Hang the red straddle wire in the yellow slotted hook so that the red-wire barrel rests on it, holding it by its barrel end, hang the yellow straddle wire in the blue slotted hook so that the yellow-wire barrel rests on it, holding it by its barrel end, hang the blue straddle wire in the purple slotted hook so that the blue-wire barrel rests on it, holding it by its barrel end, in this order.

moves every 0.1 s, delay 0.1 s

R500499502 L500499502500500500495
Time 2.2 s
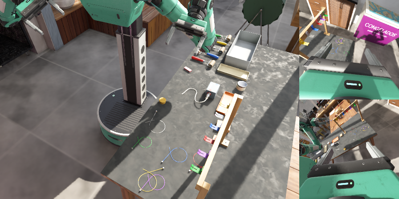C547 R404612455577547457439535429110e310641534 L532625431458551425410490543110e583672520

L500504497500501500500
L500513489501502499495
L499524480502503498500
L498534472503504497495
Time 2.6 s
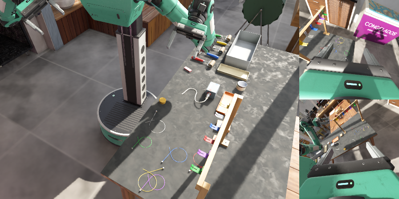C547 R404612456577547457439535429110e310641534 L532629428457552426411490545101e583672520

L497541469504505498500
L496543470503505498495
L495544472503505498500
L495544474503505498495
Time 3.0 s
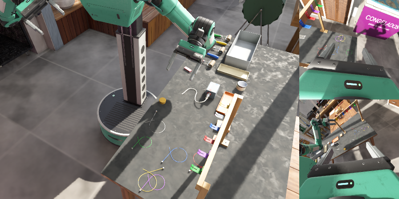C547 R404612455577547457439535429110e310641534 L531648414454558433415491551091e582673519

L495545474502504498500
L494546474501504498495
L494546475501504499500
L495546476502504499495
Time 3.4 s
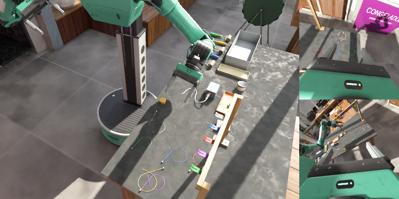C547 R404612455577547457439535429110e310641534 L528668402451561438418491557081e580675516

L496546476502504499500
L496546476501504499495
L498546477501504498500
L499546476501504498495
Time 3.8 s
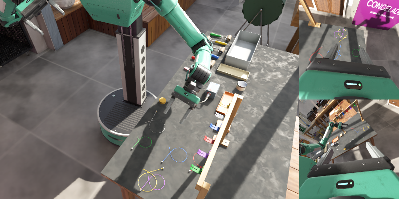C547 R404612455577547457439535429110e310641534 L526689391448563443422491562071e577677510

L501545475501504498500
L504545475500504498495e484507476
L508544474500503497500e482507474
L511542473501503497495e482504470
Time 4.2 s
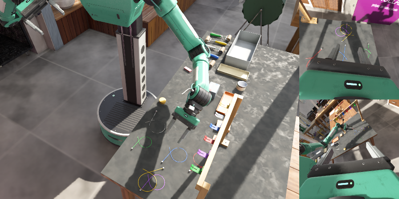C547 R404612455577547457439535429110e309641534 L527709379446566447426492566061e572679501

L516539471501503496500
L521536470501503495495
L527531469501502494500
L533526469501502494495
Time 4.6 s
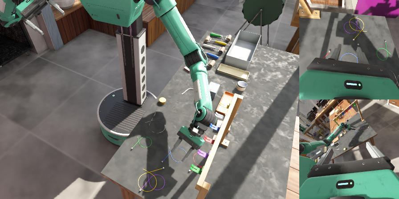C547 R404612455577547457439535429110e309641534 L535727366448570451429495570051e565679488

L530517474501502495500
L522508483500501496500
R499499502 L513502492500500497500
L505499498
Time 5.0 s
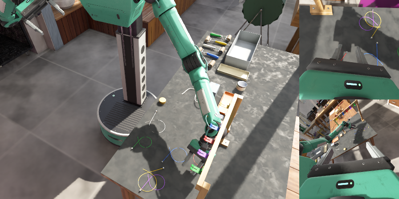C547 R404612455577547457439535429110e309641534 L546734356451574454430499572046e559674472

hold
hold
hold
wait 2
L499497502
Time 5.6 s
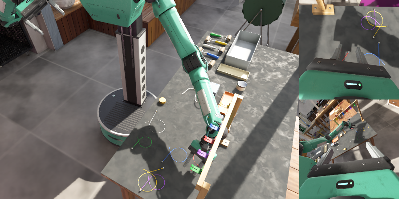C547 R404612455577547457439535429110e309641534 L547734355452574454430499572046e559673471

hold
hold
L500498501500500500467
L500499502
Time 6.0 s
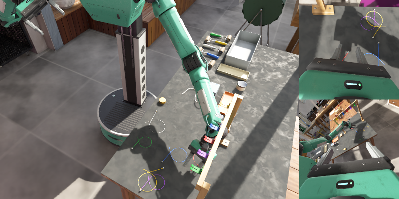C547 R404612455577547457439535429110e309641534 L547734356452574454430500572046e559673471

L501501502
L501502503
L500502502
L500503502
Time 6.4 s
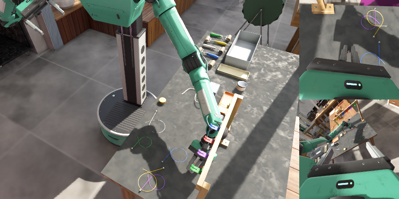C547 R404612455577547457439535429110e309641534 L547735356452574454430499572013e559673471

L500502502
L499502502
L499503502
L499503501
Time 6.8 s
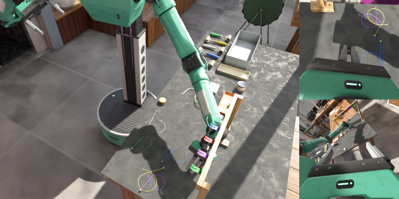C547 R404612455577547457439535429110e309641534 L547736356452574454430500572013e559673471

L499502501
L498502501
L498502501
L499502501
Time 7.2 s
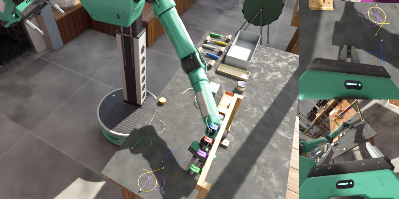C547 R404612455577547457439535429110e309641534 L547738356452574454430499572013e558673470

L499503501
L500499501
hold
hold
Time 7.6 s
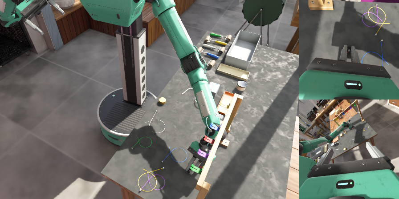C547 R404612456577547457439535429110e309641534 L547739356452574453430500572013e557673470

hold
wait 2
L499499501500500500488
hold
L499498501
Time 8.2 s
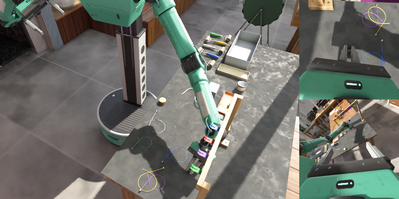C547 R404612455577547457439535429110e309641534 L547739356452574454430499572006e557673470

hold
L500498502
hold
hold
hold
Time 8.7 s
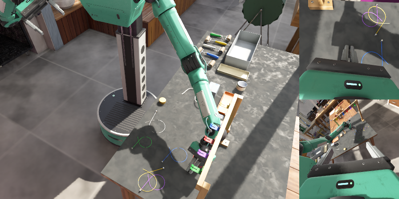C547 R404612455577547457439535429110e309641534 L547739356452574454430499572005e558673471

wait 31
L498493501
L497487501498499499500
L497483497493498497500
L498482493488497496500
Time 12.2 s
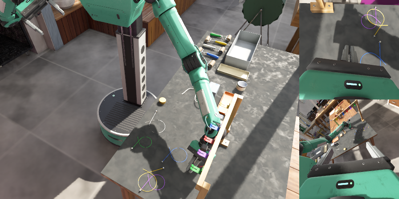C547 R404612455577547457439535429110e309641534 L546735356453574452430502571005e559673472

L498480490485496496500
L498479488483495496500
L498478488482494496500
L497479489482493497500
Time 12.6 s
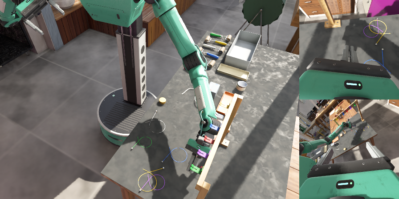C547 R404612455577547457439535429110e309641534 L545727351461563433426522564005e561677479

L497479490482493498500e488515512
L497479491483492498500
L497478492483491499500
L497479493483491500500
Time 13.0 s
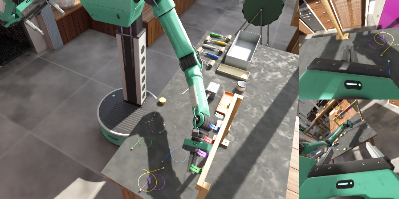C547 R404612455577547457439535429110e310641534 L544717346473541413420540544005e557684486

L497480495483491501500
L497480495484490502500
L497481497485489503500
L497481499485488504500
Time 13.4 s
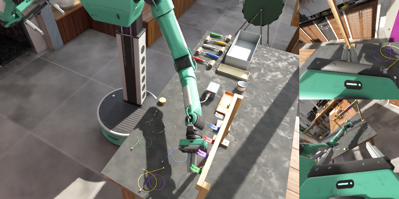C547 R404612455577547457439535429110e310641534 L543710343484521404414545525005e551688489

L498482501486487505500
L499484503488487506500
L499484505489486506500
L499485506490486506500
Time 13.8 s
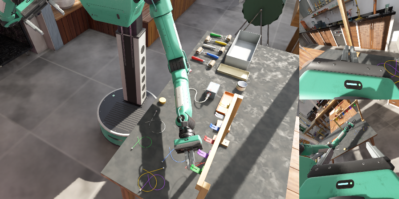C547 R404612455577547457439535429110e309641534 L543703344502502400408540499005e543693491

L500486508491485507500
L501487509492485508500e464509500
L501488511493484508500e462507499
L503489513494484508500e459505499
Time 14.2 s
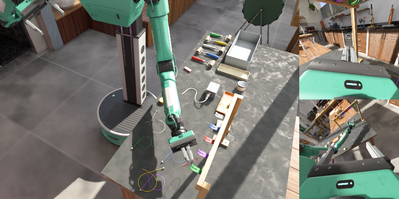C547 R404612455577547457439535429110e309641534 L543697347524491403408528474005e526698493

L503489514494483508500
L504489515496483508500
L505490517497483508500
L505490518497483507500
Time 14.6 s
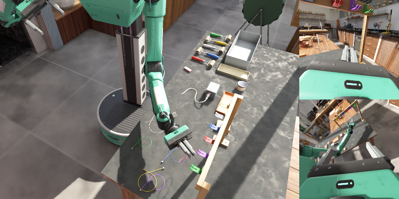C547 R404612455577547457439535429110e309641534 L545693353549489413415514450005e508700493

L506489519498482507500
L507489520499482507500
L508488521499482507500
L509487522499482506500
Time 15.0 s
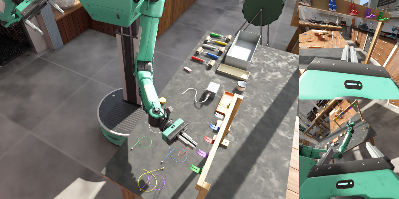C547 R404612455577547457439535429110e309641534 L549689362573494432432503427005e489697491

L510486523500482506500
L510485524500482506500e474487487
L511483525500482505500e476486486
L512483526501482504500e481487485
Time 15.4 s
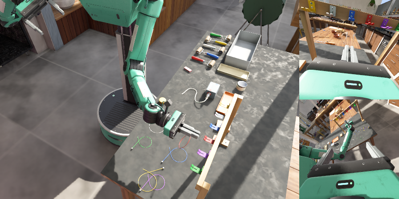C547 R404612455577547457439535429110e309641534 L553684371587501451451499413005e481693488

L514481527501481504500e485487484
L515479528502481504500e488487483
L516475529502481503500
L517473530501481503500
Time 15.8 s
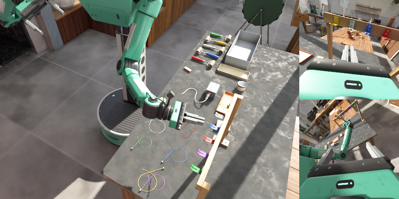C547 R404612455577547457439535429110e309641534 L559674384598508480480499402005e472687480

L519470531501481502500
L519469531502482502500
L516475525501486501500
L510483516501491500500
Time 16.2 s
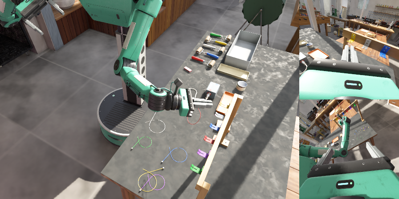C547 R404612455577547457439535429110e309641534 L566663396599511504504501400005e471683475

L505491508
L502496503500499500500
hold
hold
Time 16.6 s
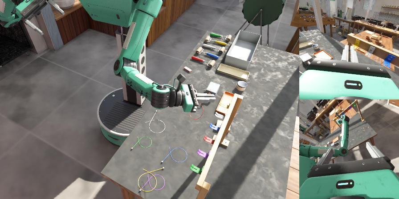C547 R404612455577547457439535429110e309641534 L568660399599511509509502400005e471681472

hold
hold
L502500501
hold
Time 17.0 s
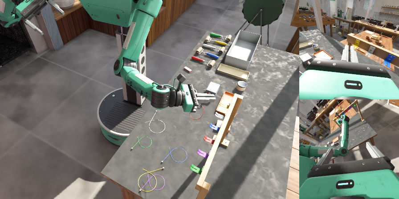C547 R404612455577547457439535429110e309641534 L568660399599511509509502400005e471681472

hold
L501500500
hold
hold
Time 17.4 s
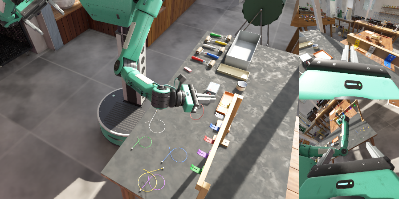C547 R404612455577547457439535429110e309641534 L568661398599511509509502400005e472681472

hold
L506498501
L512497499
L516498496
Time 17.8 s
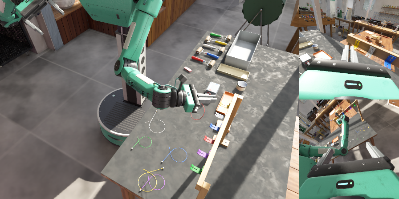C547 R404612456577547457439535429110e309641534 L570660398599511509509502400005e472681472

L516499494
L513499494
L510500495
L509501496
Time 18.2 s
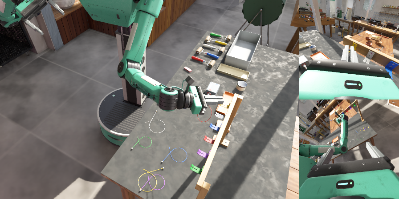C547 R404612455577547457439535429110e309641534 L576660395599511509509502400005e477681468

L508501497
L506501498
L504501499
hold
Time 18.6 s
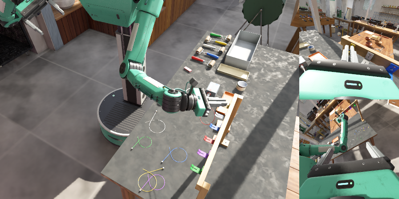C547 R404612455577547457439535429110e309641534 L578661394599511509509502400005e479680466

L501499501
hold
hold
hold
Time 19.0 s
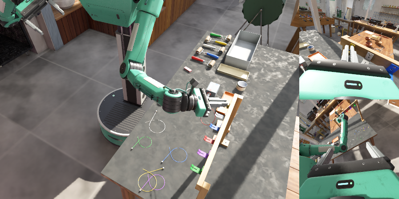C547 R404612455577547457439535429110e309641534 L579661393599511509509502400005e480680466

hold
hold
hold
hold
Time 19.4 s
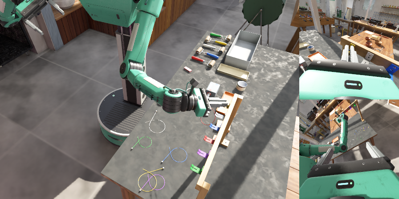C547 R404612455577547457439535429110e309641534 L579661393599511509509502400005e480680466

hold
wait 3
L501499501500500500510
L501499501500500500508
hold
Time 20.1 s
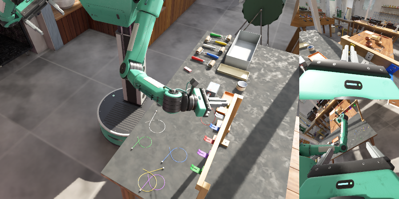C547 R404612455577547457439535429110e309641534 L579661393599511509509502400015e480680466

hold
L498498501
L495495501
L489491502
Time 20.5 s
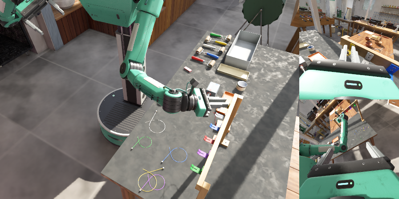C547 R404612455577547457439535429110e309641534 L579661393599511509509502400013e480680466

L481488505
L475493498499502499526
L473504483497507498500e489499506
L472515469496511497500
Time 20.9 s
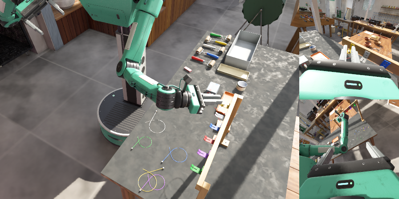C547 R404612456577547457439535429110e309641534 L571657393599510508508501400015e475679467

L470518462496514497500
L469520460496516497500
L468520460495516497500
L469520460495517497500
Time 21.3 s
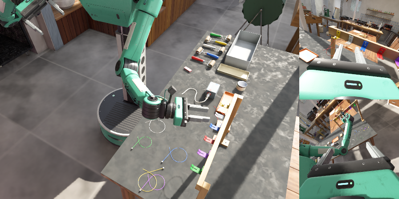C547 R404612455577547457439535429110e309641534 L557665378599506488488495401039e474681471

L471519460496518497500
L473520462497519497500
L474520465497519497500
L475519467497519498500e511505500
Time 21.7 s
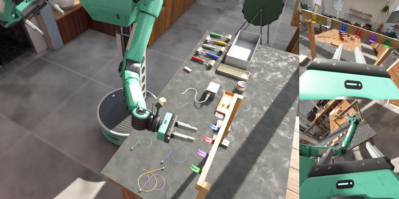C547 R404612455577547457439535429110e309641534 L544674360593499462462491408039e478684472

L477519468498519498500
L478519470499519497500
L480518473499519497500
L481518475500519498500
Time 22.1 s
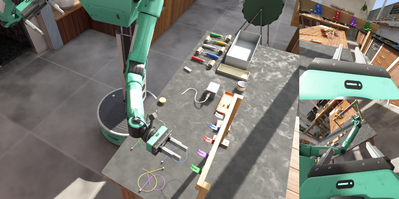C547 R404612456577547457439535429110e309641534 L533682346579494439438490422039e484687473

L482518477501519498500
L482518479501519497500
L483518482501518497500
L484518484502518497500
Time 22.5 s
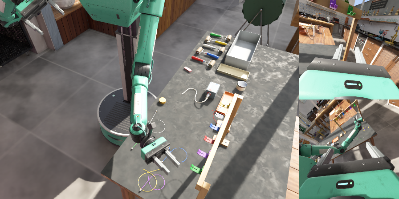C547 R404612456577547457439535429110e309641534 L524691335558492419419494442039e493689473

L485517485503519497500
L485518488504519497500
L485519491505518496500
L486518493506517496500
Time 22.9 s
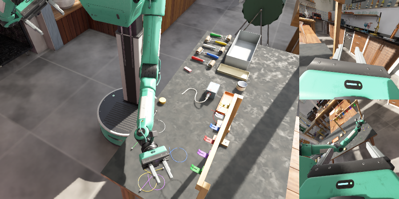C547 R404612455577547457439535429110e309641534 L516700329534493406406500466039e504690472

L487518495507517497500
L486518497508517497500
L487519499509517496500
L487519501509516497500
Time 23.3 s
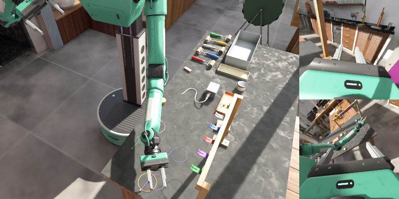C547 R404612455577547457439535429110e309641534 L510708326510502400401507491039e514690472

L487518503510516497500
L487518505511515497500
L487518507512515498500e503497497
L486518509512514498500e505496496
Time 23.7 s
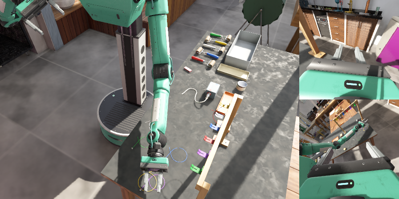C547 R404612455577547457439535429110e309641534 L504717326487517402402512515039e519689471

L488517510512513497500
L488517511513513498500
L489517511514512498500
L489517512515512499500
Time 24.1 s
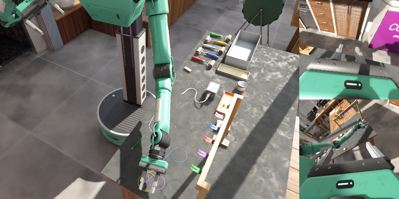C547 R404612455577547457439535429110e309641534 L498726330469536412408510537039e522687470

L488516514515511499500
L490513513513509499500
L493509510509507499500
L496504505505504500500
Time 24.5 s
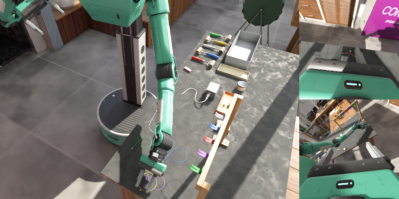C547 R404612455577547457439535429110e309641534 L494734335457554427415503552039e525684466

L499501503
hold
hold
L500498501
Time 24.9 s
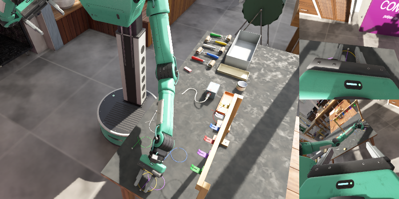C547 R404612455577547457439535429110e309641534 L493735336455557431417500555039e525683465

hold
hold
L499498501
L499497501
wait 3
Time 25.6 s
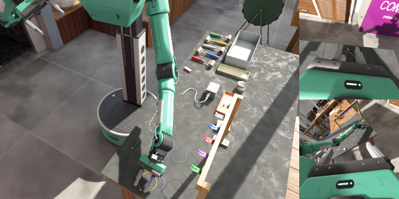C547 R404612455577547457439535429110e309641534 L492735336455557431417500555039e525683465

L500500500500500500489
L499501499
L499501498500500500494
L499501498
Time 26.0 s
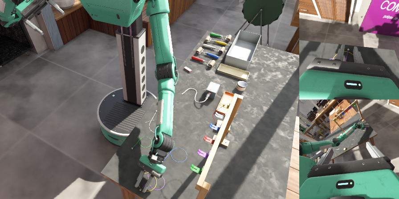C547 R404612455577547457439535429110e309641534 L492736336455557432417500555023e524683464

L499500499500500500494
L499501499
L499502500
L499502500
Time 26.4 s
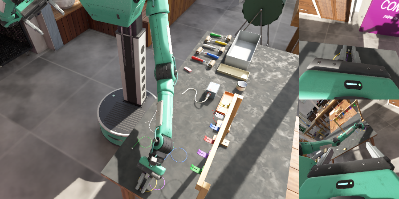C547 R404612455577547457439535429110e309641534 L492737334455557432417500555017e523681462

L499502500
L499502500
L498502500
L500498501
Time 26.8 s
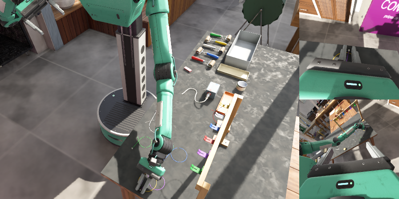C547 R404612456577547457439535429110e309641534 L492738334455557431417500555017e522681461

hold
hold
hold
hold
hold
